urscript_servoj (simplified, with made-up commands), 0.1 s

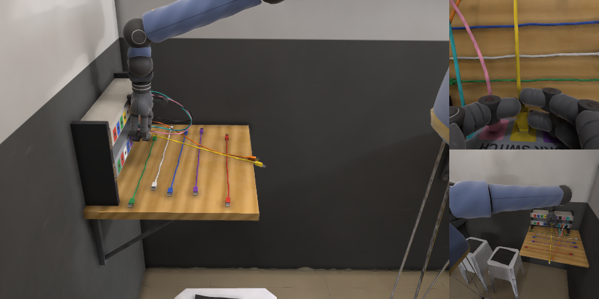R joints 80 50 -100 63 -69 -4 19, 873 -628 957, 6 -10 -99, 10 99 -10, 2, tips 0 -16 160, 15 4 160, -15 15 161. Torso joints 932. Base. Camera 593 594 1557, 0 -88 -47, -100 -1 1
servoj([1.3881, 0.8774, -1.7533, 1.0942, -1.1961, -0.0771, 0.3365])
rq_move(251)
set_thumb([0.000, -0.016, 0.160])
set_index([0.015, 0.004, 0.160])
set_middle([-0.015, 0.015, 0.161])
set_torso([0.932])
set_base([0.000, 0.000, 0.0000])

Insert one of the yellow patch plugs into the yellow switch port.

servoj([1.3896, 0.8694, -1.7584, 1.0799, -1.1720, -0.0735, 0.2799])
rq_move(255)
set_thumb([0.000, 0.004, 0.146])
set_index([0.015, -0.010, 0.150])
set_middle([-0.015, -0.002, 0.152])
set_base([0.000, 0.000, -0.0004])
